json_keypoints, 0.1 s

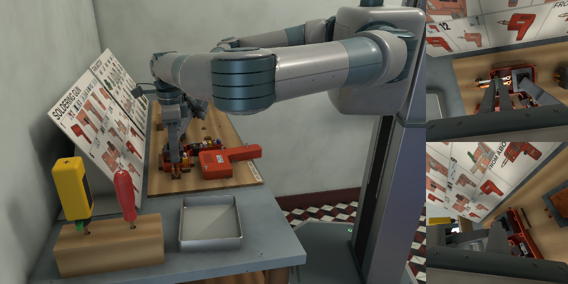R 616 193 73, 34 71 -61, -26 -56 -79, 0. L 597 256 50, 0 0 -100, 28 -96 1, 9. Base. Camera 367 1041 475, 13 -89 -43, -99 -13 -3
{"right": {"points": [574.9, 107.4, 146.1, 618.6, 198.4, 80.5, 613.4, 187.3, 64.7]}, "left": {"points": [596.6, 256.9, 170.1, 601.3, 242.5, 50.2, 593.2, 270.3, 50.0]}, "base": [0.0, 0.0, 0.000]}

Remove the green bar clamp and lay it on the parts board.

{"right": {"points": [576.3, 109.7, 131.3, 618.8, 198.5, 61.9, 613.1, 186.7, 46.4]}, "left": {"points": [598.8, 257.1, 171.1, 602.1, 247.0, 51.2, 596.6, 266.2, 51.1]}, "base": [0.2, 0.0, 0.000]}
